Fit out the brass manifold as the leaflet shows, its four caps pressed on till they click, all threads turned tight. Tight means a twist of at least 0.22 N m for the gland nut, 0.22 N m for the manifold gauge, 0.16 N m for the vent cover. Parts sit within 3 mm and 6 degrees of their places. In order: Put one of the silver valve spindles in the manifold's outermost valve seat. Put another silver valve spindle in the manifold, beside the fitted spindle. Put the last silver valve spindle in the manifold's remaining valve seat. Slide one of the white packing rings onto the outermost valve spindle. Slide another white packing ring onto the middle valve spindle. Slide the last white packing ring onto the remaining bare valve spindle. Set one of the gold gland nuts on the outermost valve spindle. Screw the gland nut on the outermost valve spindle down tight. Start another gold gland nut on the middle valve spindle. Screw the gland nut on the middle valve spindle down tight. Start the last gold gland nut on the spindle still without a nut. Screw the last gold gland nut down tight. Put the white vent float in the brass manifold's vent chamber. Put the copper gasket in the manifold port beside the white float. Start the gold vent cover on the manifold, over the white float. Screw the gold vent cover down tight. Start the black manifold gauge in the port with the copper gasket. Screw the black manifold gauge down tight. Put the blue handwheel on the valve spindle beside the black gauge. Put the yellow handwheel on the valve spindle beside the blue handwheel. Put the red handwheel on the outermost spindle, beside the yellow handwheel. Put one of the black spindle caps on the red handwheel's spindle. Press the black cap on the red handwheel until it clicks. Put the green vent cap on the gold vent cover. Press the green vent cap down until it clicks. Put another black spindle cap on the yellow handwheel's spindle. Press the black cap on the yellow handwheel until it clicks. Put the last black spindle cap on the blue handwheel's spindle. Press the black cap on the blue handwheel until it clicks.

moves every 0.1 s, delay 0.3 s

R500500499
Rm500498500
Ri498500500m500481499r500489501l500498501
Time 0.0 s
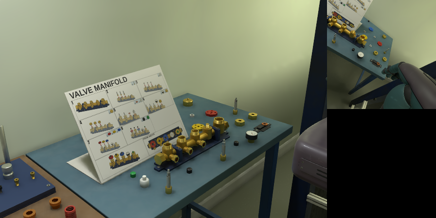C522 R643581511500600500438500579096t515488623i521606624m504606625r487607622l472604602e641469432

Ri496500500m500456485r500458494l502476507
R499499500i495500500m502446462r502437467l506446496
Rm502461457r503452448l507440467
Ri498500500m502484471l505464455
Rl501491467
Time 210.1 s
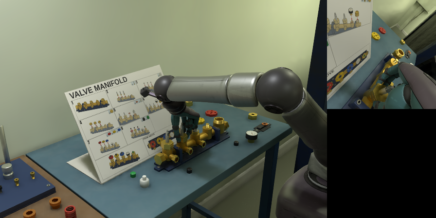C522 R516631522500600500560500580027t513524624i524567625m506567625r490543556l478542551e564561436

R502498500499523500500e482515512
R502498500499522500500
R502498500500517500500
R503497499500513500500t510529490
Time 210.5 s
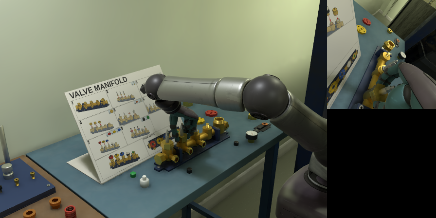C522 R516631522500600500581500558027t512524624i524566625m506567625r490543556l478542551e556567441

R503497499500510501500
R503497499499509501500
R502498499499508501500t512530490
R502498499499508500500
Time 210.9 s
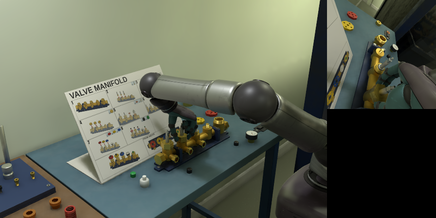C522 R516631522501600501590499543027t511524624i524566625m506567625r490543556l478542551e553570443

R502498499499509500500
R502498499499509500500t513530489i497484494
R502498499500509501500
R502499500500498500500
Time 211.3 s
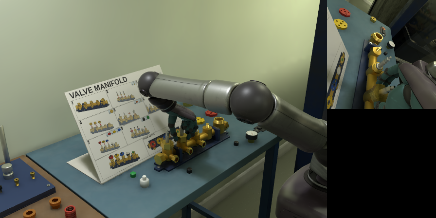C522 R516631522501600500594499535027t511524624i524566625m506567625r490543556l478542551e551571445

Rt514530489i496484495
hold
hold
hold
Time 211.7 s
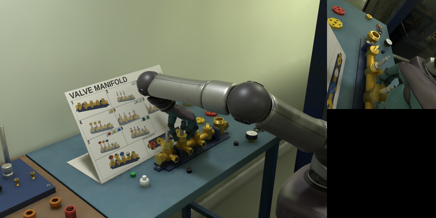C522 R516631522501600501594499533027t511524624i525566625m506567625r490543556l478542551e551572446

R502498500t508517496i498490497m500492497
R502497500t501502500i500499500m500499500
R501496500t500498500i500502500m500502500
R501493500t501497500i500504500m500504500
R501487500t502493500i500509500m500509500r500499502l500499501
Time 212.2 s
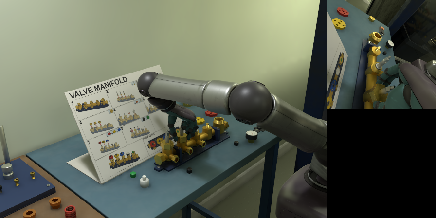C522 R516631522501600500594499535029t512523624i524567625m506567625r490543556l478542551e551571445

R502479500t503490500i499512500m500513499r500499504l501498503
R502469500t502493500i499508500m500509499r500497504l501498506
R502462501500499501500t501498500m500503500r500499506l500499503
R503461504500495501500t501501500r500500504l500500502
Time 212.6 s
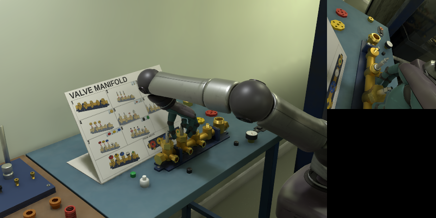C522 R516628522501600500594499534046t513515624i524576625m506577625r490542558l478541552e552570446

R506465507500490502500r500500504l500500502
R512472513500485502500r500500502
R519480519500480502500r500500502
R528487527499475502500l501500502
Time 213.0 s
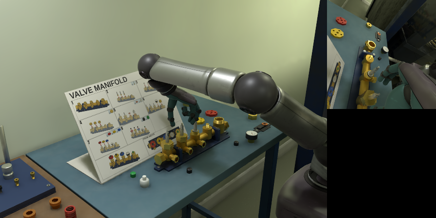C522 R516616522500600500593500537051t515513624i523580625m506580625r490541563l478540556e554566447

R536493532499470502500r500500501e535470494
R542499537499466501500
R546504540500463501500l500499501
R547510542501462500500
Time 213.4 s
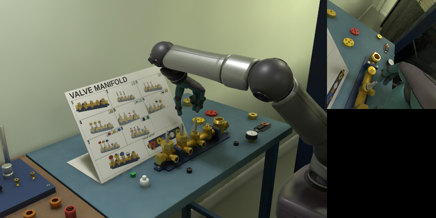C522 R522610530497600499581503559051t515514624i523580625m506580625r490540565l479540559e562558446

R547515543501462500500
R546519543502463500500
R546521542502463500500
R546522542502463500500
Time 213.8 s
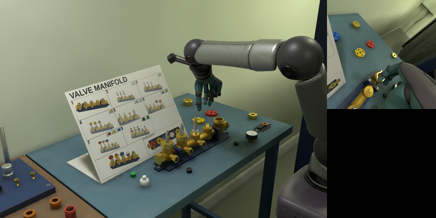C522 R540612545498600496543504590051t515514624i523580625m506580625r490540566l478539560e581542449

R545522541502463501500e546480543
R540519537502467501500e534487538
R534515532502472501500e522493531
R530513528502476501500e513497527
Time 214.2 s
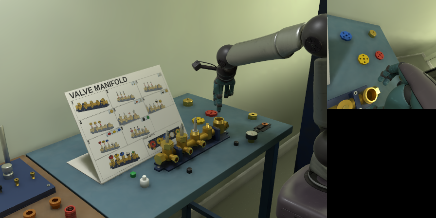C522 R553619558499600496505504600051t515514624i523580625m506580625r490540566l478539560e594535459

R529512526502478500500e507499527
R529512527502479500500e502500528
R528511527501479500500e500502531
R529512528501478501500e499504536
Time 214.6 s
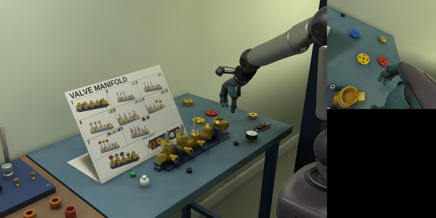C522 R566625570500600497468502595051t515514624i523580625m506580625r490540566l478539560e604532473

R532513530501475501500e498507542
R535514533502473501500
R539516537502470501500
R541517539502469501500
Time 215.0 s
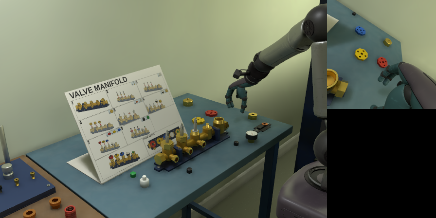C522 R576630580500600498444502583051t515514624i523580625m506580625r490540566l478539560e604533485

R540517537501470501500
R535515532501474501500
R528512524501479501500
R522509518501484501500
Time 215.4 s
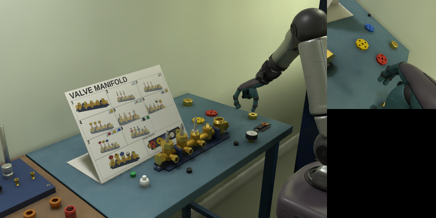C522 R589636593500600499418501558051t515514624i523580625m506580625r490540566l478539560e603539506

R514506510500490500500
hold
hold
hold
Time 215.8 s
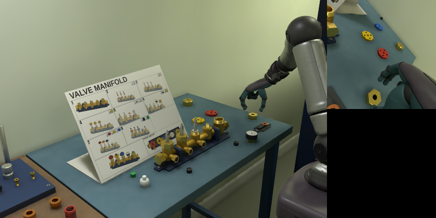C522 R597639600499600500408499540051t515514624i523580625m506580625r490540566l478539560e606545517

hold
R500499500
R500503500501500501500
R498512501502500503500
R498519500502501504500
R498521500e500508511
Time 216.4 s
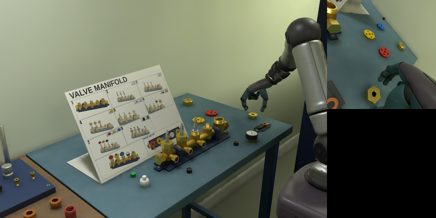C522 R598640601500600500407500537051t515514624i523580625m506580625r490540566l478539560e606546520

R499517499501500502500e498507509
R500510499
hold
R501500499500500500500
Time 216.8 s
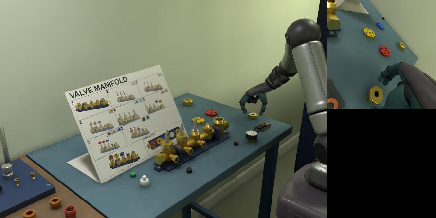C522 R597646602496600501408496538051t515514624i523580625m506580625r490540566l478539560e607548523

hold
hold
Rt500505500i500495500m500495500
hold
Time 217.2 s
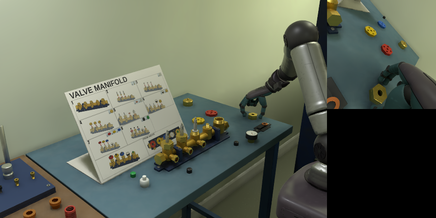C522 R597648602495600502408495538051t515514624i523580625m506580625r490540566l478539560e607549523

Rt500505500i500495500m500495500
Rt500504500i500495500m500495500
Rt500503500i500495500m500495500
Rt500503500i500496500m500495500
Rt500504500i500496500m500495500
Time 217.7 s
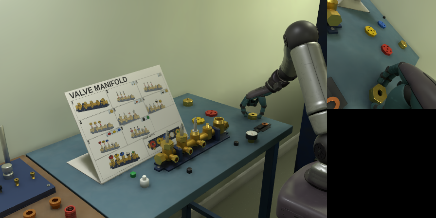C522 R597648602495600502408495538040t515519624i523574625m506574625r490540566l478539560e607549523

Rt500499500i500495500m500495500
Rt500503500i500499500m500498499
Rt501517496i499494498m500493497r500500498l501501498
Rt503530491i499489496m500489495r500500497
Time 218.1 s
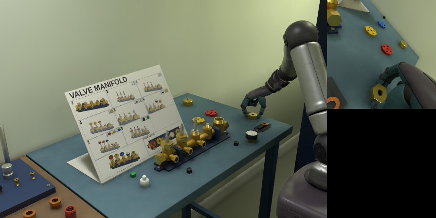C522 R597648602495600502408495538033t515521624i524569625m506569626r490540566l478539560e607549523

Rt503533489i498486496m499485494r500500497l501500497
R500496499i498484496m499484494r500500497l501500497
R500489499r500500497
R499481497500499500500i499483495r500500497l500500498
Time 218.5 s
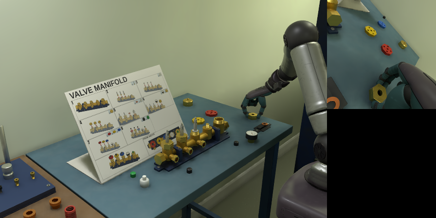C522 R597648602496600502408495538030t516523624i524568625m507568625r490540564l479540558e607549523

R496474494500496500500i499484495r500500497l500500498
R490471488500491500500
R481471480500483499500r500501497l500501498
R472472471500475499500
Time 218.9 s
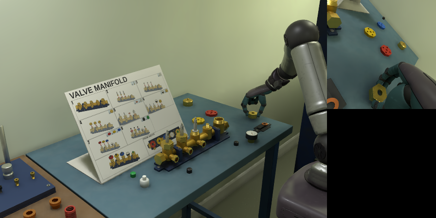C522 R597644601496600501407495537029t515523624i524568625m506567625r490540560l479539555e607547521

R465474464500468499500
R461476459501464499500t503532489r500501499l500501499
R459478457501462499500
R457479456501461499500e489495486
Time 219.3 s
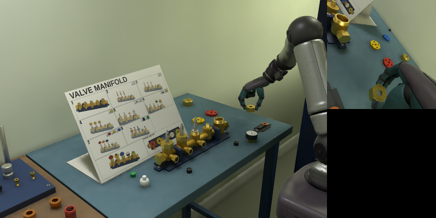C522 R589634594496600501401496516029t515523624i524568625m506567625r490541557l479540552e606543515

R457479456500461498500r499501499l500501499
R457480456500461498500
R457480456501462499500
R457480455501462500500
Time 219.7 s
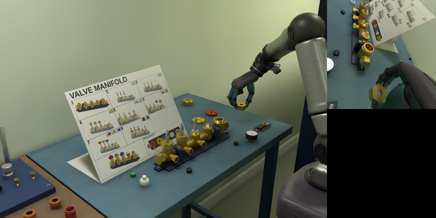C522 R575627580497600501404498471029t515523624i524568625m506567625r490542557l478541552e603541510

R457479455501462500500
R458480455501461499500
R458480456502461499500
R458481456502462500500e482502491
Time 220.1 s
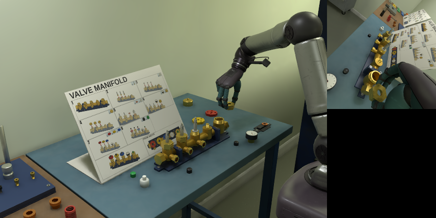C522 R560620564498600502428500431029t515523624i524568625m506567625r490542556l478542551e600540505

R458482456501462500500e480503492
R460484458501463500500e478506495
R464487463500466500500e478508498
R470491469499470499500
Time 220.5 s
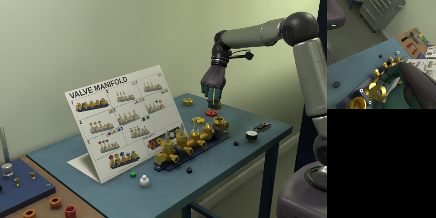C522 R545613549498600503467503406029t515523624i524568625m506567625r490542556l478542551e594540502

R476497477498475498500
R483504484498481498500
R490512492498489498500
R496513496498494499500
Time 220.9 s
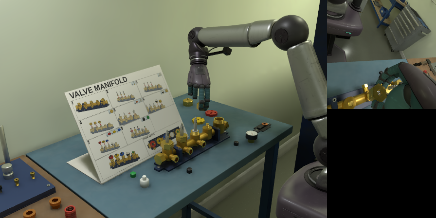C522 R532609537498600502507502400029t515523624i524568625m506567625r490542556l478542551e587543501

R500509499
R501503499
hold
hold
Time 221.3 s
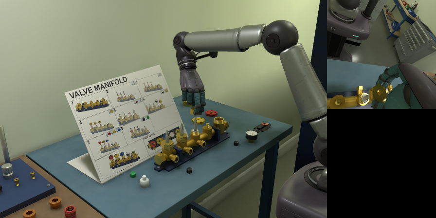C522 R528612534500600500521500402029t515523624i524568625m506567625r490542556l478542551e583545503

hold
R501500500
R500500499
R500502499
R501504499
R501505500
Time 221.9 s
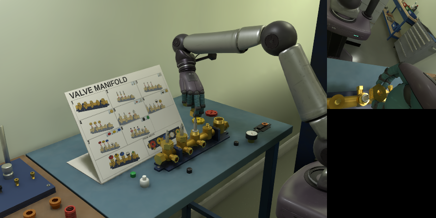C522 R528614533500600499521500402029t515523624i524568625m506567625r490542556l478542551e583546503

R501506500
R501506500
R502506500
R502506500
